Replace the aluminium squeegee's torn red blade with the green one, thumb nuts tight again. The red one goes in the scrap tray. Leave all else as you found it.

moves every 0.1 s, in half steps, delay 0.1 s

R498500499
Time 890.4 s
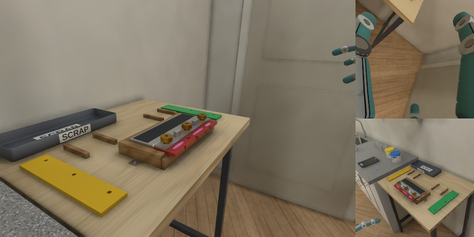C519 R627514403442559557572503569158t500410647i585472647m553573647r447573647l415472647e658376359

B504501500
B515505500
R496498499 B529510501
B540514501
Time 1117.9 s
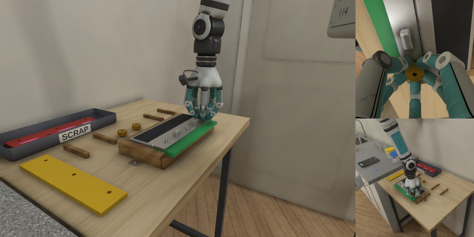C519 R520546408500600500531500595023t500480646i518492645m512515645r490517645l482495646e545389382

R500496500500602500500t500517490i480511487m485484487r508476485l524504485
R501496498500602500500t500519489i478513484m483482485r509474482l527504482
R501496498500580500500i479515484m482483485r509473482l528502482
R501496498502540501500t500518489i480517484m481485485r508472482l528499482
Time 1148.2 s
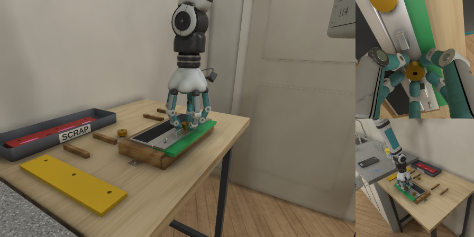C519 R506545386500600500496500400037t500474646i525492646m515521647r484522646l475492647e536387368

R502500501499400502500t500504500i497502500m498497500r502497500l504501500
R503500499500400500500t500505500i496502500m497496500l505502500
R503498499500424500500i496502500m497496500r503496500
R501498498500464500500t500504500i496501500m497497500r503496500l504502500
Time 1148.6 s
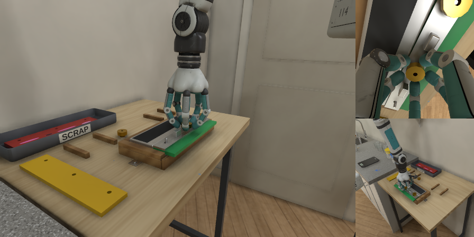C519 R506546386500600500564500423030t500477646i522493646m514518647r486519646l478493647e536387368

R503498499500514500500t500501499i498500499m498498499r501498499l502501499
R502498501500562500500t500505498i493502497m496494496r504495497l507502497
R502498501500590500500t500508496i489504494m493490493r506491494l511503494
R500498500500600500500t500509495i487506493m492489492r508489493l514503492
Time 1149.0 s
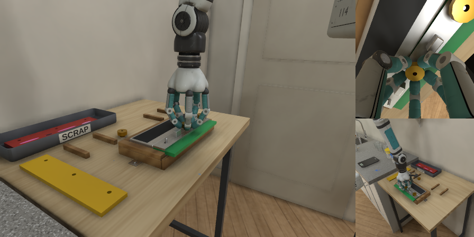C519 R506546386500600500546500411025t500480646i519493646m512516646r488518646l481495646e536387368

R500498500502600501500t500509495i487506492m491488492r508488492l515503492
R502498501502600501500t500510495i485507491m489487491r509487492l516503491
R500496500500600500500r508487492
R500496500500602500500i486508491
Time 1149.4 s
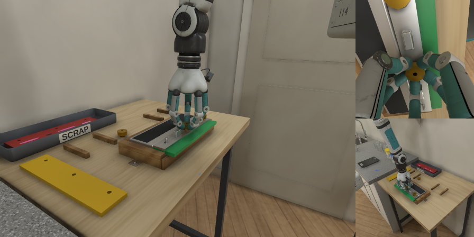C519 R506546386500600500472500404023t500481645i519493645m512516646r488516645l482495645e536387368

R500498500500604500500
R500496500500606500500
R500496500500606500500
R500498500500604500500
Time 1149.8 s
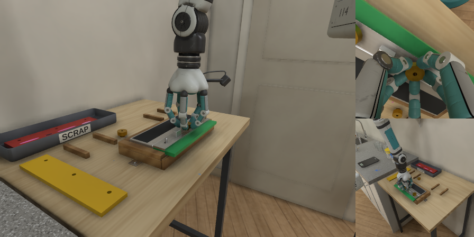C519 R506546386501600500412501453023t500481645i519493645m512516645r488516645l482495645e535387368

R500496500502604501500
R500496500502606501500
R500498500500606500500
R500496500500604500500i486509491m490488492r509489492l516502491
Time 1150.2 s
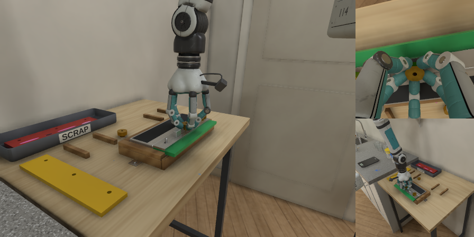C519 R506546386501600501402500520023t500481646i518493645m511516645r488516645l482495646e535387368

R500496500500604500500
R500498500501606503500
R502496501502606501500
R502496501500604500500
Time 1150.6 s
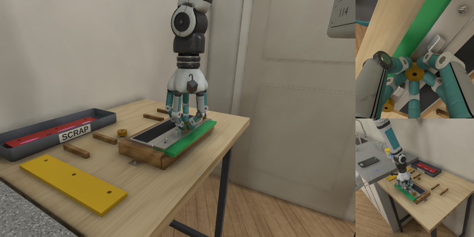C519 R506546386501600500446500584023t500481646i518493645m511516645r487516645l482494646e535388368

R500498500500604500500
R500496500502606501500
R502496501502606501500
R502498501500604500500
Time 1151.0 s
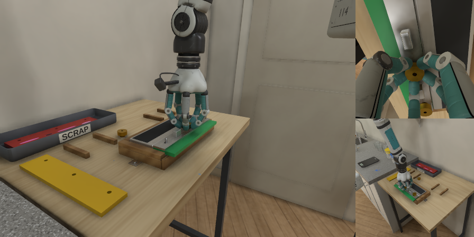C519 R506546386500600500532500595023t500481645i518494645m511516646r487516645l482494646e535388368

R502496501500604500500
R502496501500606500500
R502498501502606501500t500510494i487508492m492487492r511489492
R502496501502604501500t500508496i489507494m493489494r509491494l513502493
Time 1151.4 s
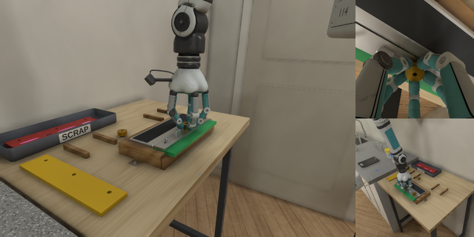C519 R506546386500600499590500543023t500481645i518494645m511516646r487516645l482494646e535388368

R502496501500604500500t500503499i496503498m497496498r503496498l505501498
R502498501500602500500t500499500i500500499m499500500r499500500l500499500
R502498501500570500500i501500500m500501500l500499500
Rt500499500r500500499l500499500
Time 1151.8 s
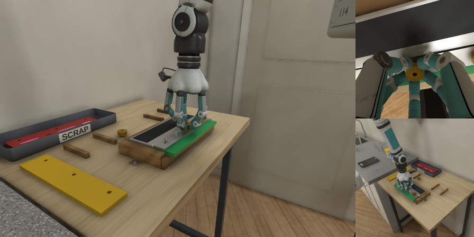C519 R506546386500600500595500470026t500480646i519493645m512517646r486518646l480494646e536387368

R501498498500504500500t500499500i501500500r500500499l500499500
Rt500497500i503499500m501502499r499502499l498499499
R503498499m501502499r498502500l497498499
R503498499500490500500m501502499l498499500
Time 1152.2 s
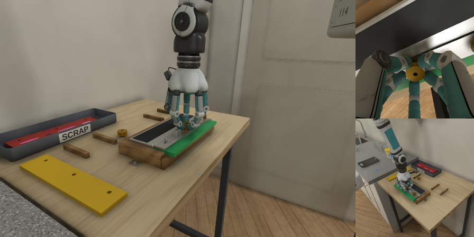C519 R506546386500600500594500465030t500478646i521493646m513519646r486519645l479493646e536387368

R503498499500452500500t500499500i501500500m501502500r499501500l498499500
R503500499500414500500t500498501i501500501m502501501r500501501l498500501
R502500501500398500500t500498501i502500501m502501501l498499501
R502498501499396502500t500498501r500501501
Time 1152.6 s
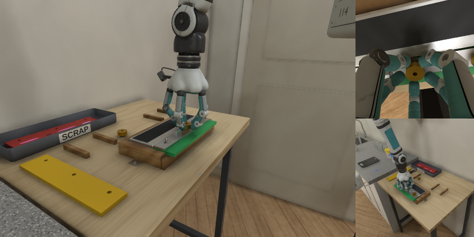C519 R506546386500600500600500509034t500476646i523492646m514521646r484520646l477492646e535388368

R503498499499396502500
R503498499500394500500t500499500l499500500
R503498499500394500500
R502498501500396500500i501500500
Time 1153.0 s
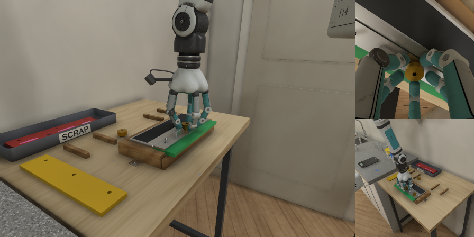C519 R506546386500600500571500571036t500474647i524492646m515521646r484521646l476492647e536387368

R502498501500396500500
R501500498500396500500
R501500498500396500500
R502498501500394500500
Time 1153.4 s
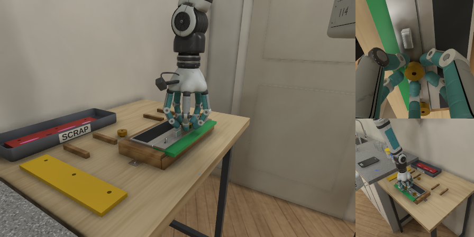C519 R506546386500600500499500600036t500474647i525492646m515521646r484521646l475492646e535387368

R502498501500394500500
R503498499500396500500
R503498499498396499500
R503498499498396499500
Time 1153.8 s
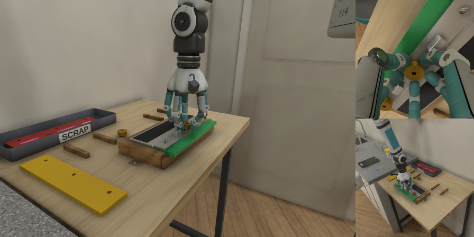C519 R506546386500600501428500569036t500474647i525492646m515521646r484521646l475492646e535387368

R502500501500396500500
R502500501499394502500
R501498498499394502500
R503498499500396500500
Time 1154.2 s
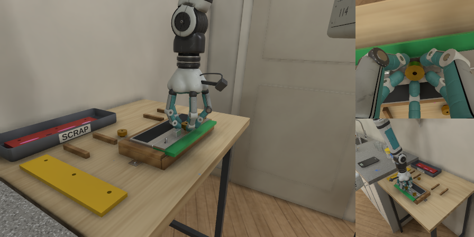C519 R506546386500600500401500487036t500474647i525492646m515521646r484521646l475492646e536387368

R503498499500396500500
R502498501500396500500
R502498501500396500500
R501498498500396500500
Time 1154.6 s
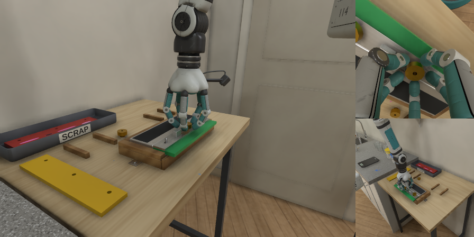C519 R506546386500600500440500420036t500474647i525492646m515521646r484521646l475492646e536387368

R501500498500398500500
R502500501500400500500
R502498501499400502500
R503498499499400502500t500504500i497501500m498497500r502498500l503501500
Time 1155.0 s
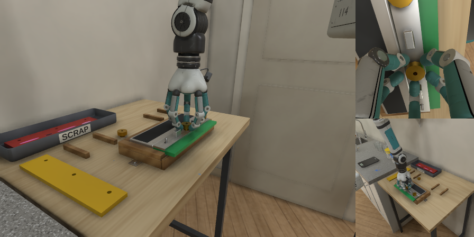C519 R506546386500600500513500401036t500474647i525492646m515521646r484521646l475492646e536387368

R503498499500400500500t500505500i496501500r503497500l504501500
R503498499500420500500t500505500i496501500m497496500l504501500
R503498499500460500500t500504500i495501500m497497500r503497500l504501500
R502498501502508501500t500504498i494502497m496495497r504495497l506502497
